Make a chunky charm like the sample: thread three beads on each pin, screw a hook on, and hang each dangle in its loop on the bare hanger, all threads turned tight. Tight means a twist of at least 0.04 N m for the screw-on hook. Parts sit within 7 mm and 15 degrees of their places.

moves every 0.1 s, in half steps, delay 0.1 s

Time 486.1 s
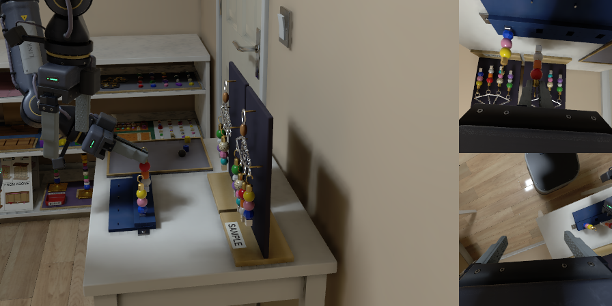C523 R441584464488599500514502599110e373504452 L462618533586550514484500599011e394520558

L588486533e519512521
L594494534e529520520
L594498534e533524518
L584498531
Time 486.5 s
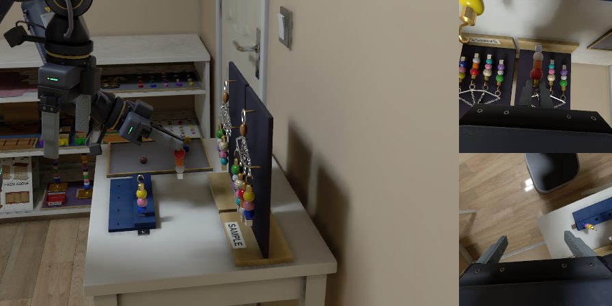C523 R441584464489599500514502599110e373504452 L481614540585550514484500599011e398521563

L567498524
L547498517
L527498512
L512498507
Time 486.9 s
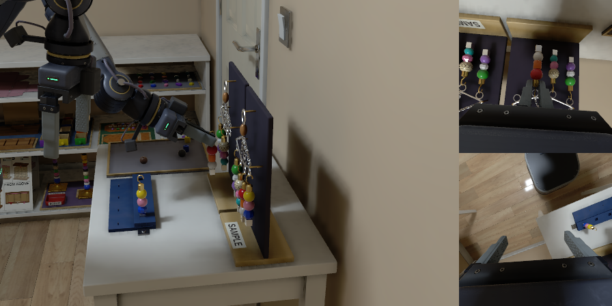C523 R441584464488599500514502599110e373504452 L497614545586550514484500599011e403526566

hold
hold
hold
hold
L502498502
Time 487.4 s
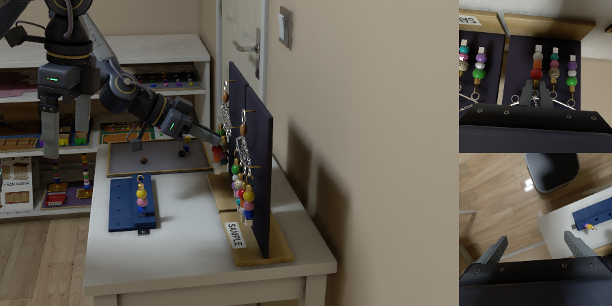C523 R441584464488599500514502599110e373504452 L499614546586550514484500599011e404527566

L506498502
L508498502
L506498502
L506498502
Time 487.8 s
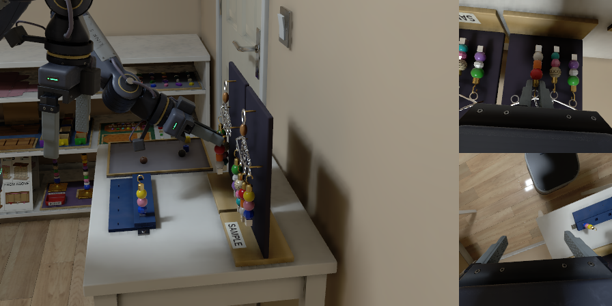C523 R441584464488599500514502599110e373504452 L500614546586550514484500599011e405527566

L506498502
L508498502
L508498504
L506498504
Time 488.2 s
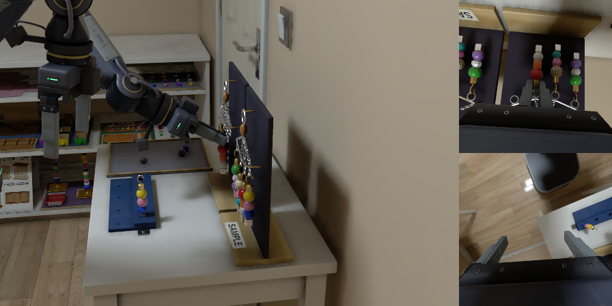C523 R441584464488599500514502599110e373504452 L502614546586550514484500599011e405528566

L504500502
L502502502
L500504502
L500504502
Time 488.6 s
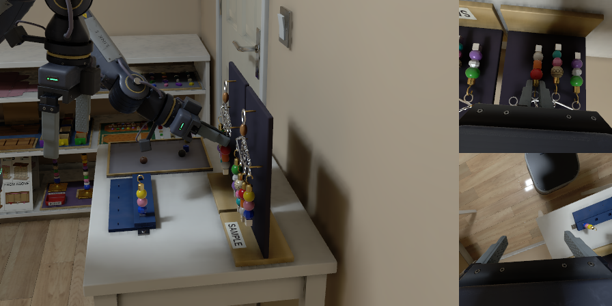C523 R441584464488599500514502599110e373504452 L503615546586550514484500599011e406529566

L500504502
L498506502
hold
hold
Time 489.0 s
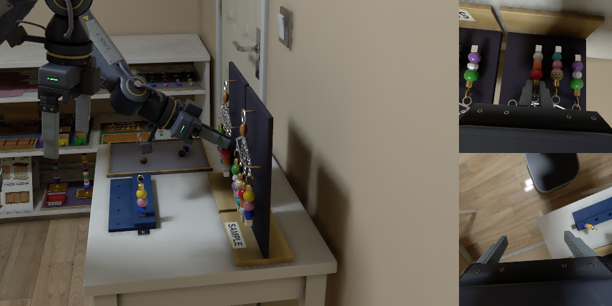C523 R441584464488599500514502599110e373504452 L504616546586550514484500599011e407530566

hold
L498498500500500500510
L498498500500500500509
hold
hold
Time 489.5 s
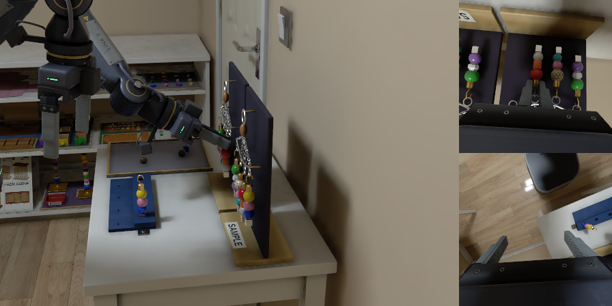C523 R441584464488599500514502599110e373504452 L504616546586550514484500599011e407530566

hold
hold
L492498502
L482494501
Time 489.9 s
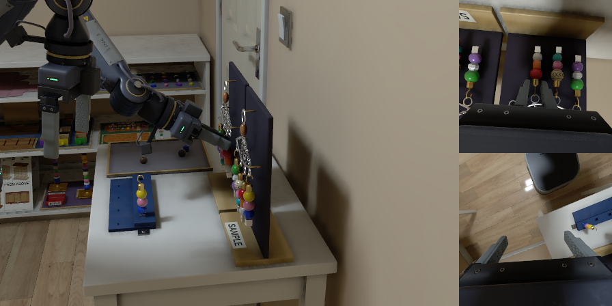C523 R441584464488599500514502599110e373504452 L503616546586550514484500599020e407530566

L466488494500500500506
L451484487e477474491
L436490472e473474482
L425500455e475480474
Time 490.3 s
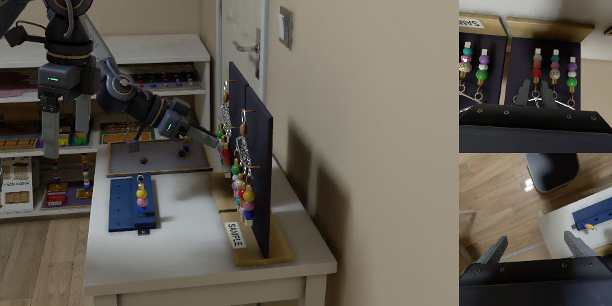C523 R441584464488599500514502599110e373504452 L495614544586550514484500599020e404526565

L415506443e476486467
L413508441e476490461
L415510441e477494457
L414510439
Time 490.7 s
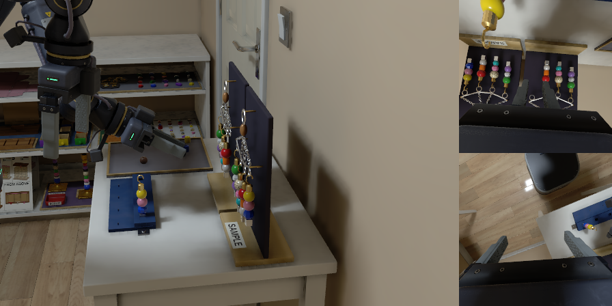C523 R441584464488599500514502599110e373504452 L478616532586550514484500599026e398523559

L417508441
L425508447
L444506463
L463504476
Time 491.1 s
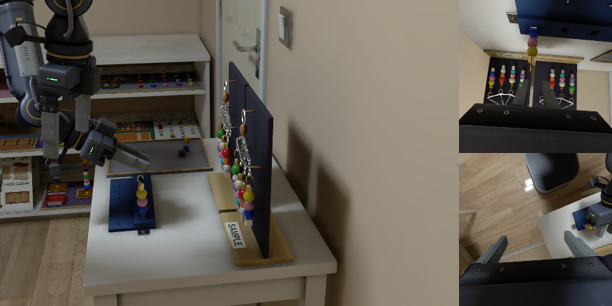C523 R441584464488599500514502599110e373504452 L462618520586550514484500599026e393522550

L479502489
L490500495
hold
hold
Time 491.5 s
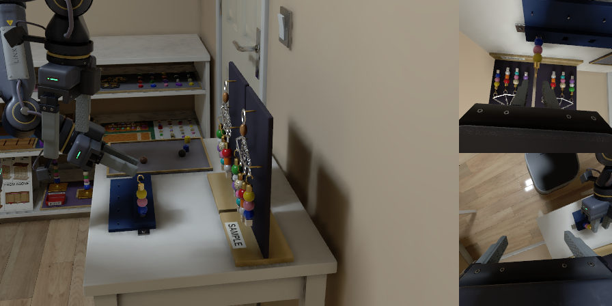C523 R441584464488599500514502599110e373504452 L458618517585550514484500599026e392522547

hold
hold
hold
hold
